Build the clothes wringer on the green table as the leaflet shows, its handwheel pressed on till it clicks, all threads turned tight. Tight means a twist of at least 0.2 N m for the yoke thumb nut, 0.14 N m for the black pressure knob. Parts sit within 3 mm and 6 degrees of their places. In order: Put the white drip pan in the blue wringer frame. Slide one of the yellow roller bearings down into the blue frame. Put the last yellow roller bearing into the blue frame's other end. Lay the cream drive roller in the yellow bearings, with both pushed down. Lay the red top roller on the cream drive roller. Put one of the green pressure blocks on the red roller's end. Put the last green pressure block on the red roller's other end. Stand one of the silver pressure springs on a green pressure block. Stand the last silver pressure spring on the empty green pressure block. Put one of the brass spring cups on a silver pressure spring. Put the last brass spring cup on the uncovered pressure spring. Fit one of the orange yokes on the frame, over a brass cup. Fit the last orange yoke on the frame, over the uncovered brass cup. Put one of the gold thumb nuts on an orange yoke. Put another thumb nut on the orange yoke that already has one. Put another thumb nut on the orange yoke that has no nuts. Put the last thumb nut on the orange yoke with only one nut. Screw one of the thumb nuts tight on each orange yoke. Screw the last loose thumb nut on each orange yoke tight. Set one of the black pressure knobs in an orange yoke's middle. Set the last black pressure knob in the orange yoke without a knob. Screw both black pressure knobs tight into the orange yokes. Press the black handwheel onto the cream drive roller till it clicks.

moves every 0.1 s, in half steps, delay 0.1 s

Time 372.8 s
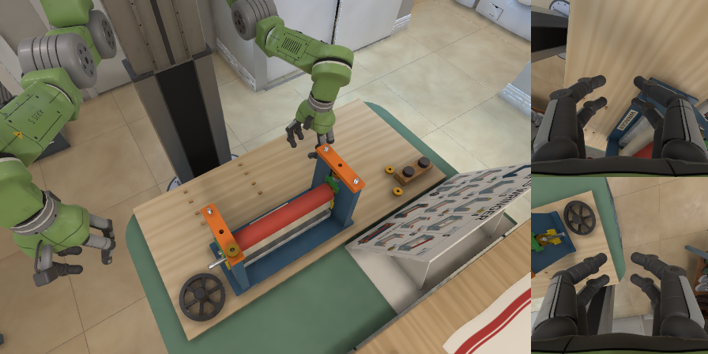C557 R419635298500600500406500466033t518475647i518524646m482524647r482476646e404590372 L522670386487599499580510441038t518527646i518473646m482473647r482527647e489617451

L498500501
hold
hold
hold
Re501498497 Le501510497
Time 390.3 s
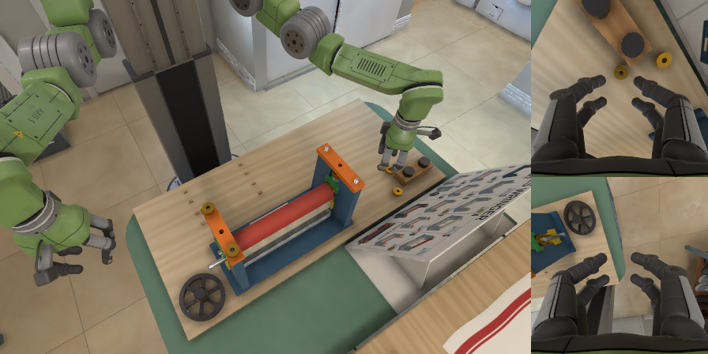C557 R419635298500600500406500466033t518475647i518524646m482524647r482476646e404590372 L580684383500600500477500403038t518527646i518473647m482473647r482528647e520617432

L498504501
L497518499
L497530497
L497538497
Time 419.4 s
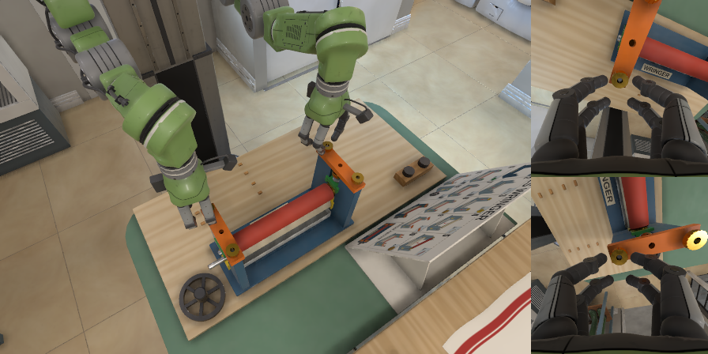C557 R463641322500600500552500414033t518475646i518524646m482520645r482479645e419601381 L527641366500600500452500412034t519525647i518476647m482477646r482522646e496605431

R514498492499382498500m500503501e509488492 L497498484500384500500t500499500m500499500e503492486
R515498496499382498500e506494493 L500498485500382500500m500499500r500501500e504490485
R515498500500384500500r500499500e510486493 L503500486500382500500
R516498502498384501500e511486495 L505498487499384498500
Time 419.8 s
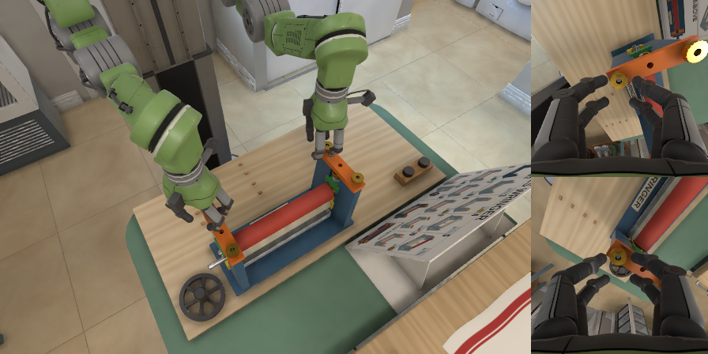C557 R466641320500600500599500483033t518475646i518524646m482524646r482476647e421598379 L527641362499600500535501406033t519524647i518476647m482476646r482524647e497604428

R517498504499384498500e510490498 L510498489499384498500
R515500509500382500500e508498499 L514498492500382500500
R512496512500382500500e507498501 L515498496500382500500
R510498518500384500500 L515498500500384500500
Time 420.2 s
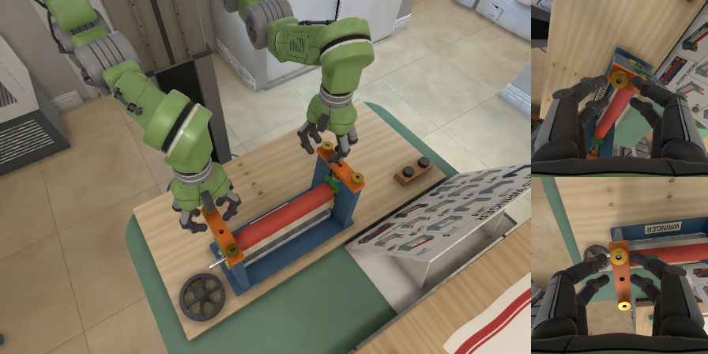C557 R470641321500600500577500564033t518475646i518524646m482524646r482476647e423597380 L529641359500600500594500465033t519524647i518476647m482476646r482524647e499606424

R508498518499384498500e502504506 L517498504500384500500e507474501
R504498520499382498500e502512506 L516498506499384498500
R500500520500382500500e501514506 L513498510499382498500e504484505
R495500519500384500500e497512508 L512500512500382500500
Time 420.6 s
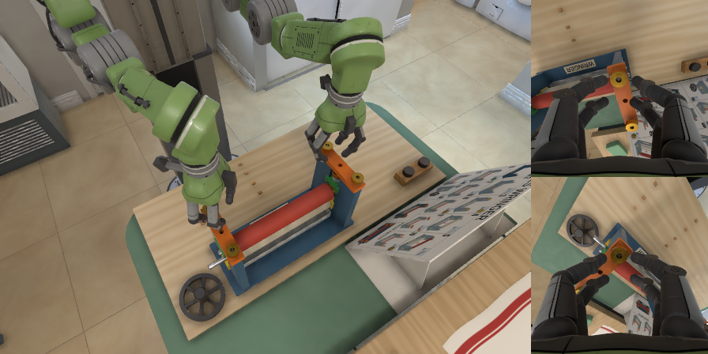C557 R471641324500600500502500600033t518475646i518524646m482524646r482476647e423598381 L533641360500600500588500547033t519524647i518476647m482476646r482524647e500603425

R492496517500384500500e495510509 L510496513500382500500e504490509
R488502518500382500500e493514509 L508502518500382500500e500498511
R487500514500382500500e492510508 L503500518499382498500e498498512
R484504513500382500500e491510508 L500506520500382500500e498508512
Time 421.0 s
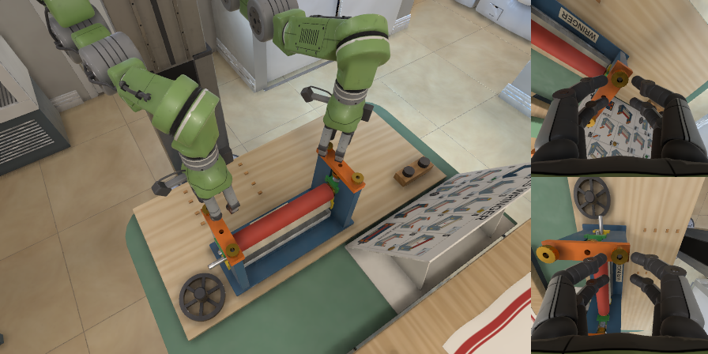C557 R470641328500600500426500567033t518475646i518524646m482524646r482476647e421601384 L535641362500600500522500598033t519524647i518476647m482476646r482524647e500602428

R482504508500384500500 L495504519500384500500e496512511
R480506504500384500500t500502500i500498500m500498500r500503500e490506507 L493504518500384500500t500497500i500503500m500502500r500497500e495512513
R480506500500382500500t500505500i500495500m500495500r500505500 L488504518500382500500t500494500i500505500m500504500r500495500e494512511
R481506497500386500500 L487506514502386499500i500505500r500495500e493514509
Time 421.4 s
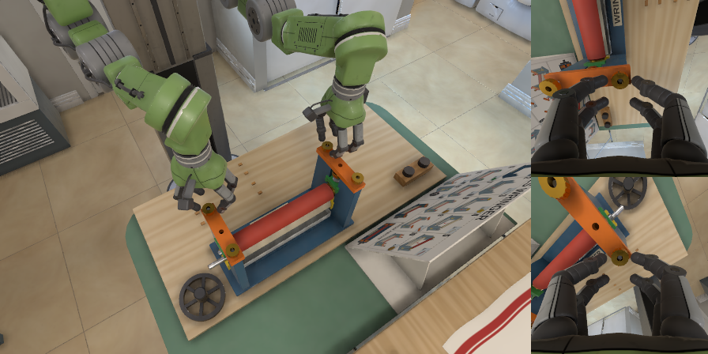C557 R466642329500600500401500489031t518476646i518523646m482523646r482477647e418601386 L534642366500600500441500581030t519523647i518477647m482476646r482523647e499605431

R485500496500402500500t500505500i500495500m500495500r500505500 L487502510500402500500t500495500i500505500m500504500r500495500
R488502497500424500500t500502500i500499500m500499500r500501500 L488502507500424500500t500499500i500504500m500504500r500496500
R495500498500456500500t500508497i500487496m500488496r500513496 L493498503500456500500t500496499i500504499m500503499r500496499
Rt500518492i500473488m500474488r500526488 Lt500489495i500515494m500513495r500486494
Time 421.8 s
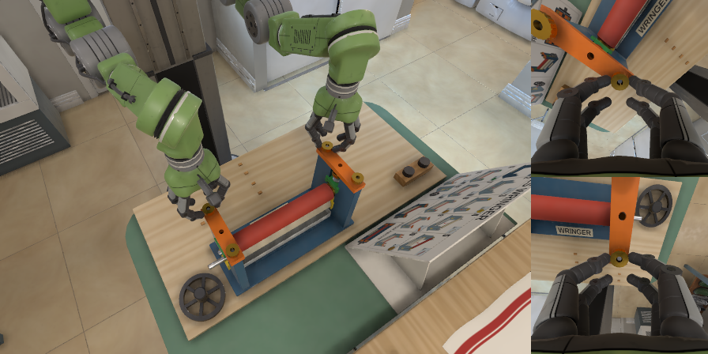C557 R464643328500600500428500431023t518481647i518519647m482519646r482481646e417598386 L532643368500600500404500528022t519519647i518481647m482481646r482518647e498607431

Rt500526487i500463479m500465480r500535480 Lt500482492i500524489m500521490r500478489
Rt500523489i500466481m500476486r500524486 Lm500519492r500481491
R501496502499504498500t500520491i500470485m500484492r500516492 L501498502500506500500i500522491m500511496r500490496
R502496506499528498500t500518493i500472488m500486494r500514494 L504498500500528500500t500485494i500520492m500507498r500494498
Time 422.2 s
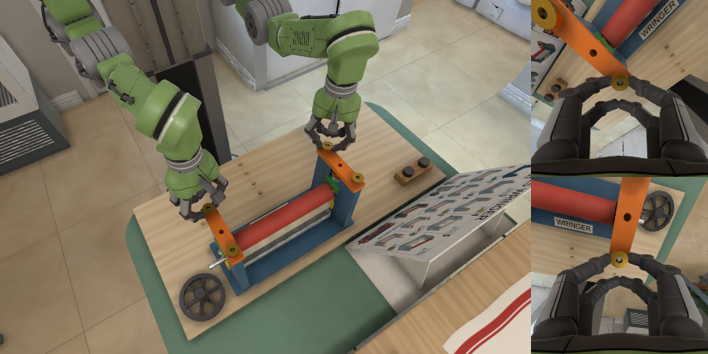C557 R464643328499600500429500429018t518483645i518517646m482505641r482495641e417598386 L532643368500600500403500526018t519517646i518483646m482493641r482505641e498607431

R508498508500558500500t500517494i500474489m500488495r500512495 L508498499500558500500i500519492m500506498r500495498
R512498508500588500500t500515494i500476490m500489495r500511495 L511498495500588500500t500487496i500517494m500504499r500496499
R514498507500606500500t500513495i500479492m500492497r500508497 L511498491498606501500t500488496i500515494m500503499r500497499
R517498504500614500500t501510496i500484494m500497499r500503499e518536486 L510498489498614501500t500489496i500514495m500501499r500499500e506472493
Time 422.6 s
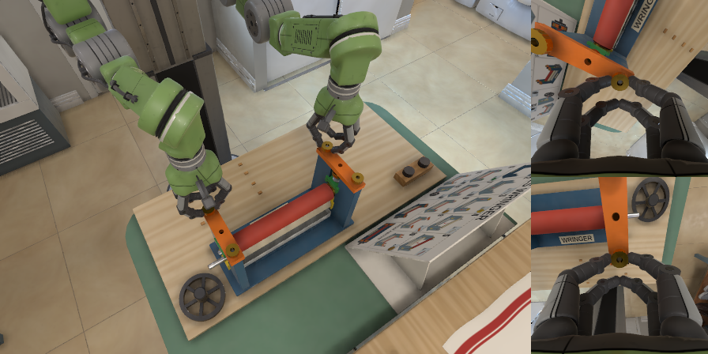C557 R466643329500600500404500470018t518483646i518518646m482506642r482494642e418602386 L534643367500600501427499568019t519518647i518483646m482493642r482506642e499604430

R518498501500616500500t501507497i500488495m500501500r500499500e520526485 L507498486499616498500t500491496i500511496m500499500r500501500
R516498497500618500500t501505498i500490497m500503501r500497501e517506488 L504498485499616498500t500493497i500509497m500497501r500503501e505484487
R515500494500616500500t500503499i500492497m500504501r500496501e511490491 L500498485500616500500t500494498i500507498m500496502r500504502e504500489
R513500490500616500500m500504502 L496498485500618500500t500493498i500508498e504492485
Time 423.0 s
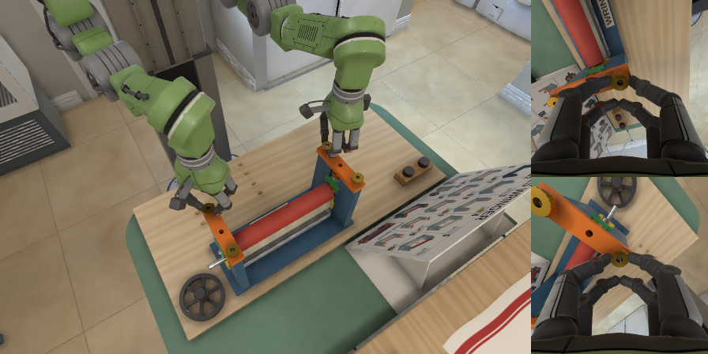C557 R469643328500600500415500552020t519483646i518518647m482508643r482492643e421604383 L535643363500600500503500600019t519518646i518482646m482491643r482507643e500601428

R510498489500618500500t500505498i500489496m500500501r500500501 L494498485500618500500t500491497i500511496m500501500r500499500e502486488
R505498487500618500500t500507498i500486496m500497499r500503499e510512487 L490500487500616500500i500512496e501490491
R503498486500618500500t500509497i500486495m500494497r500505498e505500491 L486498488500616500500t499492497i500511496m500502499r500499499e499498492
R500498485500616500500i500487496m500496498e503494492 L484498494500618500500t499493498i500509497m500499500r500501500e498498494
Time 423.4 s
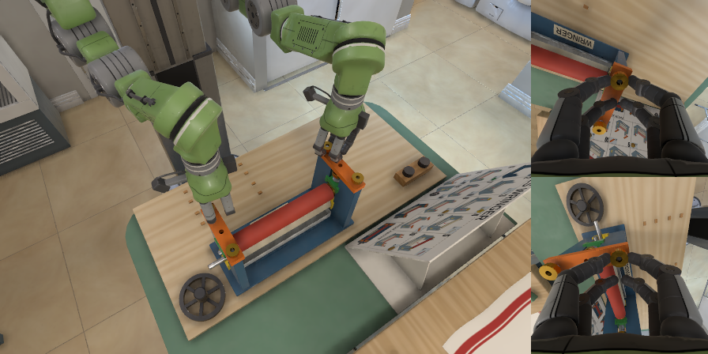C557 R471643325500600500483500599019t518482646i518518646m482508644r482492644e424606380 L534643360500600500577499564019t519517647i518482646m482491644r482508643e499599427

R496500485500616500500t500507497i500489496m500499500r500501500e504496494 L481498497501618502500t499494498i500508497m500497501r500503501e497500497
R492498486500618500500t500506498i500491497m500502501r500499501e501496493 L481498502501616502500t500495498e496502500
R490500487500618500500i500492497r500498501e499496494 L482500503498616501500i500507498m500497501r500503501e494508502
R487498490500618500500m500502501r500498501e499496494 L483500507498618501500e493510505
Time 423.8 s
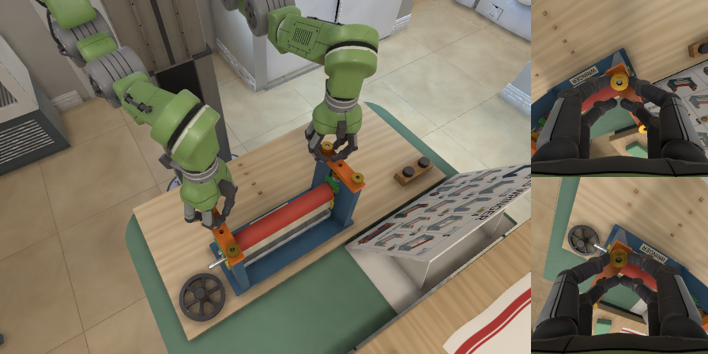C557 R470643322500600500564500577020t518482646i518517647m482508643r482492644e423604378 L530643359500600500599500484020t518517647i518481647m482488644r482510644e498599427

R484498494500618500500t500505499i500493498m500502501r500498501e494486496 L483498512500618500500t500494498i500510497m500501500r500499500e493510505
R481500497500616500500t500506498 L487498514500618500500t500492497i500513495m500504498r500496498e494510507
R481500502500616500500e491494504 L489500516500618500500t500491497i500515495m500506498r500494498e495512509
R483500505500618500500t500505498i500494498m500502500r500498500e489494505 L493500518500616500500i500514495m500504498r500496498e496514511
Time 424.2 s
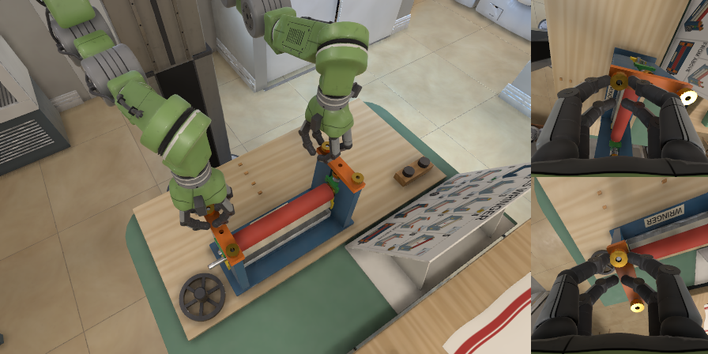C557 R467643320500600500600500503020t518482647i518518647m482510644r482491644e422603379 L527643361500600500552500414019t519517646i518481646m482490644r482509643e496602429

R483498507500618500500r500497500e490498507 L496498521500618500500i500513496r500498500e496508511
R485498511500618500500t501504499i500495499m500502501e492506508 L501498522500618500500t500493498i500512496m500499501r500501501e498504512
R487500514500618500500t501507498i500492497m500499499r500501499e492510508 L504498520500618500500t500494498i500510497m500497501r500503501e499500509
R490498517500618500500t501510497i500487496m500494498r500507498e493508509 L510498518500618500500t500495498i500508497m500496501r500504501e502502506
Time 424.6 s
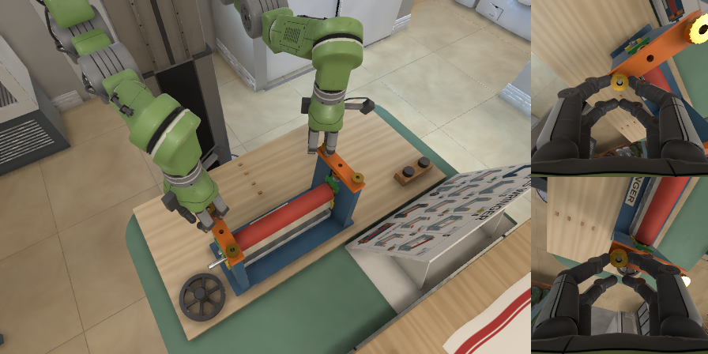C557 R464643321500600500567500426020t518481647i518518647m482512645r482488644e419604381 L526643365500600500469500405019t519517647i518482646m482491643r482507643e495603432

R493498518500614500500i500487495m500493497r500508497e495510509 L511500515500614500500t500496499i500506498m500495502r500505502e504502505
R496500517500598500500t500510496i500486495m500494498 L512500512500598500500m500495502r500504502e503496503
R499500513500576500500t500507498i500490497m500498500r500502500 L510498509500576500500t500496499i500505499m500499501r500501501e503490503
R501500508500544500500t500502499i500496499m500501500r500499500 L506500504500544500500t500498499i500502499m500501499r500499499e502492499
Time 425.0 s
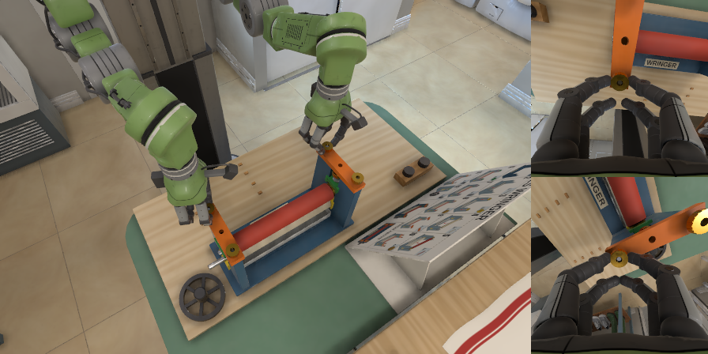C557 R462643324500600499498500400019t519482646i518518647m482507643r482494643e418607383 L529643367500600500412500452020t519518647i518482646m482486645r482512645e496602434

R500498504t500499500i500501500m500502500r500498500 L502500504t500500499i500499500
R499494503t500499500m500503500r500497500 L499496503t500501500i500499500m500501499r500500499
R500492500500494500500t500498500i500502500m500503501r500497501 L498492501500494500500t500502500i500498500m500499500r500502500
R499490498500470500500t500497500i500502500m500504501r500496501 L496488500500472500500t500502500i500497500m500497500r500503500
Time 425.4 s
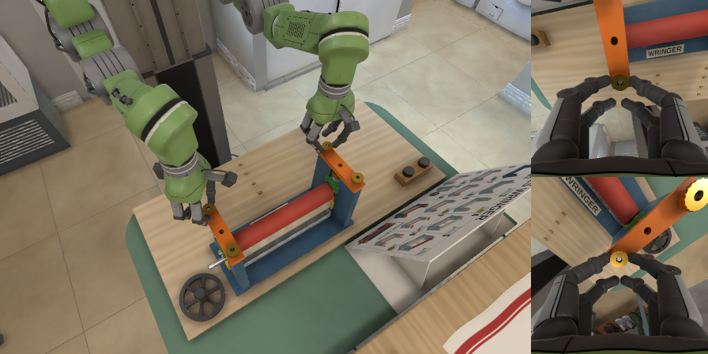C557 R462643325500600500485500401023t518481647i518519647m482509643r482491643e418606383 L529643368500600500407500464023t519520647i518480647m482488644r482511644e496602434

R499490494500442500500t500494500i500505500m500509501r500491501 L491488499500442500500t500505500i500494500m500493501r500508501
R500492489500414500500m500511502r500489502 L487492495500414500500i500496500m500491502r500509502
R503494486500394500500t500498500m500510502r500489502 L486498488500394500500m500492502r500509502
R507498486500386500500m500507502r500492502 L489500485500386500500m500494502r500507502
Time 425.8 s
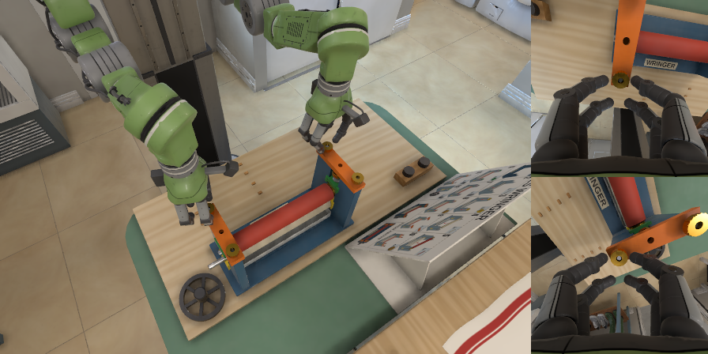C557 R463641323500600500533500406032t518475647i518523647m482518645r482482645e419602381 L528641367500600500434500425032t519524647i518476647m482481645r482518645e496604432

R510500487500384500500m500505501 L494500485500384500500e505508482
R513500490500384500500r500497501e504484494 L497498484500384500500e503494486
R515498496499382498500e511492491 L500498485500382500500m500498500e504492485
R515498500499384498500e510492493 L502500488500382500500r500501500
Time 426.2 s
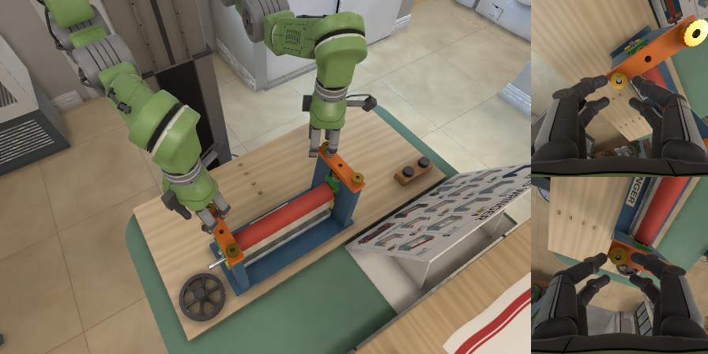C557 R465641320500600500593500463033t518476647i518524647m482524646r482476646e421598380 L527641363500600500513500401033t519525647i518476647m482477647r482523647e496604429

R516498502500384500500 L506498489499384498500m500499500
R516498506500384500500e511492495 L510498489500384500500
R515498509500382500500e508502499 L513498490500382500500
R514498513499384498500 L515498496500384500500
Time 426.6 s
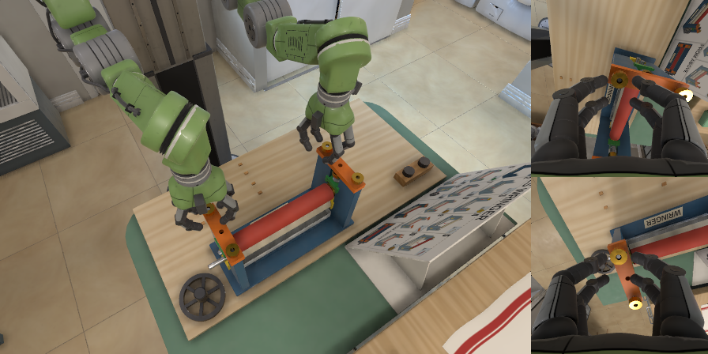C557 R469641320500600500589500546033t518476647i518524647m482524646r482476647e422597379 L528641360500600500584500445033t519525647i518476647m482476647r482524647e499606425

R511496515499384498500 L517498499500384500500
R506498519500384500500e504508505 L517498504500384500500e507472501
R502498521500382500500e503522503 L514498507499382498500e503464507
R500500520500382500500e501518506 L513498510499382498500e502478506
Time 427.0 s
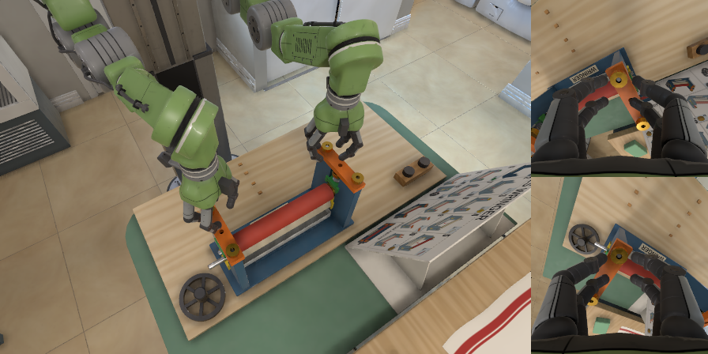C557 R471641323500600500524500597033t518476647i518524647m482524646r482476647e423598381 L532641359500600501596500527033t519525647i518476647m482476647r482524647e500602425

R495502519500382500500e496512511 L512500512500382500500e504496505
R493500518499384498500e493512509 L511498515500382500500e504502505
R490500517500384500500e493510509 L508500518500382500500e501506508
R487500514500382500500e492508508 L503502518500384500500e499506509
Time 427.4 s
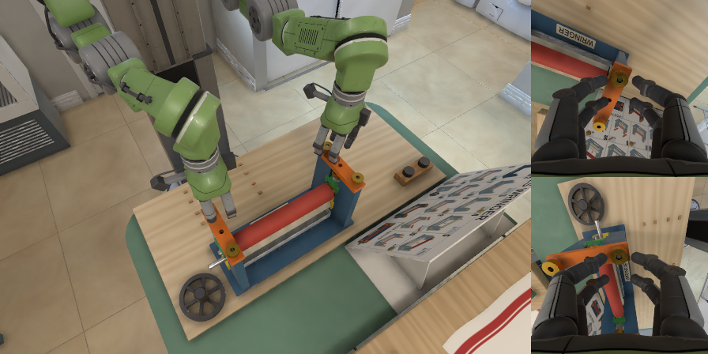C557 R471641327500600500442500582033t518476647i518524647m482524646r482476647e421600383 L535641362500600500542500591033t519525647i518476647m482476647r482524647e500602427

R483502512500382500500e492510506 L500502520500384500500e498508510
R480506509500382500500 L495504519500382500500e496514511
R480504504500384500500t500503500i500496500m500498501r500503500 L493504518499382498500t500496500i500503500m500503500r500497500e494514511
R480504500500384500500t500506500i500494500m500496501r500505500e493486505 L489504516502384499500t500494500i500505500m500505500r500495500e493510509
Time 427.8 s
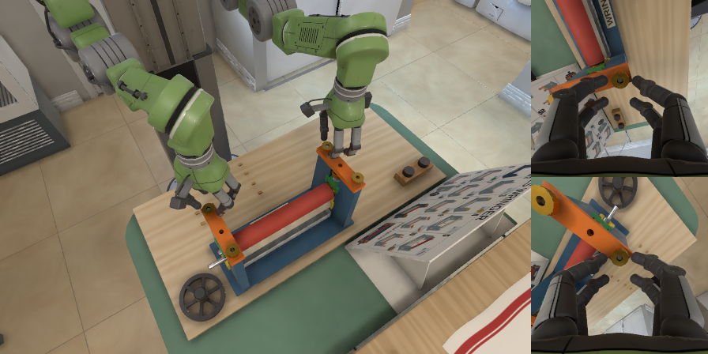C557 R467642329500600500400500510033t518476647i518524647m482524646r482476647e418599386 L535642365500600500459500591033t519525647i518476647m482476647r482524647e499604430

R482506499500386500500 L487506514500388500500t500494500i500505500m500505500r500495500e494516507
R485504496500402500500t500505500i500495500m500494500r500505500e496498502 L487504510500402500500t500495500i500505500m500505500r500495500e495518504
R489500496500424500500t500503499i500494498m500494498r500504499 L488502507500424500500t500496499i500504499m500504499r500496499
R495500498500456500500t500511495i500482493m500483493r500515494 L493500503500456500500t500489495i500514494m500514494r500486494
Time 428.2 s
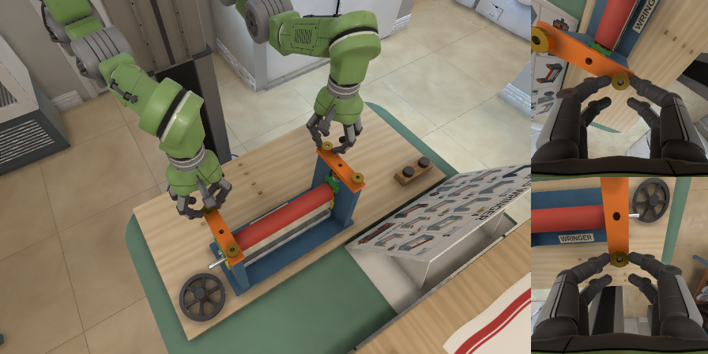C557 R464643328500600500421500438022t518481647i518520647m482519647r482481647e417599386 L532643368500600500408500538022t519519647i518481647m482481647r482519647e498607431

Rt500519492i500472487m500475488r500524489 L496498502500484500500t500484493i500521491m500520491r500480491
Rt500517492i500474487m500480490 Lt500485494i500519492m500516493r500484493
Rt500517493i500474489m500489495r500512495 Lt500485494i500520492m500510496r500490496
Rt500514495i500478491m500493498r500507498 Li500519492m500506498r500494498
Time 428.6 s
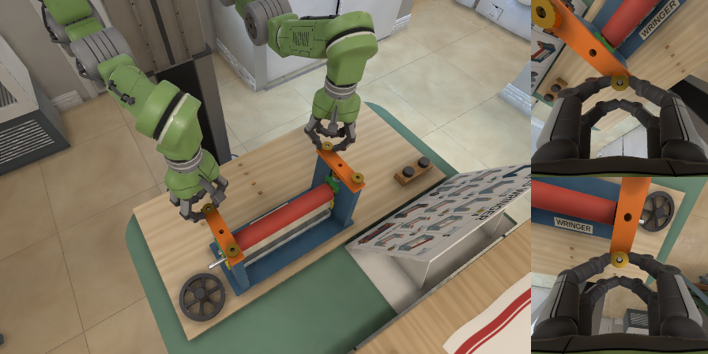C557 R464643328500600500430500429018t518483646i518518646m482505641r482494642e417599386 L532643368500600500403500526019t519517646i518483646m482494641r482506641e498608431

Rt500513495i500480492m500495498r500505498 Lt500487495i500518493m500505498r500495498
R501498502500514500500t500511496i500482493m500497499r500503499 L503498501500516500500t500488495i500516494m500503499r500497499
R504498505500540500500t500509497i500485495m500499500r500501500 L506498499500542500500t500489495i500515494
R508498508500570500500t500508498i500487496m500502501r500499501 L509498496500572500500t500489496i500514495m500502499r500498499
R512498508499592498500t500507498i500489497m500503502r500497501 L512498493500598500500
